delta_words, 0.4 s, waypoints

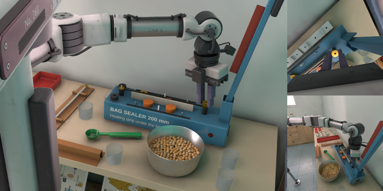R 217 596 965, 13 99 -3, 72 -11 -69, 21. Base. Camera 710, 3 52 85, 100 -7 0

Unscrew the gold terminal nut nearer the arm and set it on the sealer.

R away 2 tipnear 7 ccw 49 tipleft 1 close 11 B500500500
